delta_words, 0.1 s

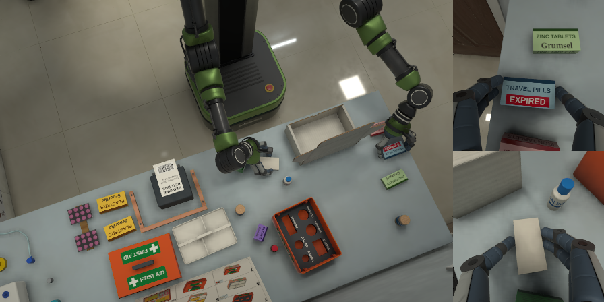R 150 1418 353, 56 81 -14, -11 -9 -99, 42, tips 0 -30 146, 12 28 147, -12 30 147. L 607 1420 399, 21 86 -46, -94 4 -35, 87, tips 0 51 145, 12 -48 147, -12 -57 146. Base. Camera 2238, 0 96 27, 100 0 0

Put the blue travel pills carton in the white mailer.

R right 1 down 1 tipaway 0 close 13t500508498i500494499m500493499 L left 2 near 1 tipaway 0 close 2t500499500i500499501m500503500 B500500500
